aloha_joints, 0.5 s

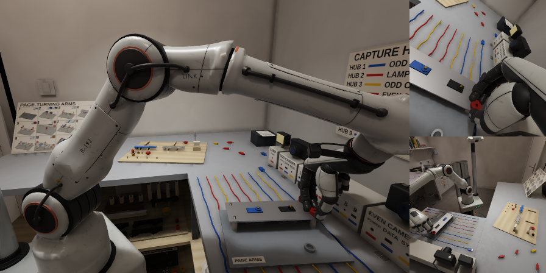R joints 56 32 75 8 97 -134, 495 -416 61, 0 2 -100, 77 63 1, 14, tips 19 50 175, 33 83 176, 9 88 177, -14 61 79, -31 60 72. Torso joints 333. Base. Camera -17 -500 380, 71 65 -27, 67 -74 0
[0.985, 0.559, 1.305, 0.147, 1.690, -2.335, 0.10, 0.019, 0.050, 0.175, 0.033, 0.083, 0.176, 0.009, 0.088, 0.177, -0.014, 0.061, 0.079, -0.031, 0.060, 0.072, 0.333, 0.000, 0.000, 0.000]

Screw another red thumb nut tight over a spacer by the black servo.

[0.984, 0.558, 1.297, 0.143, 1.694, -2.331, 0.15, 0.018, 0.047, 0.175, 0.034, 0.087, 0.176, 0.009, 0.092, 0.177, -0.014, 0.061, 0.079, -0.030, 0.059, 0.072, 0.333, 0.000, 0.000, 0.000]
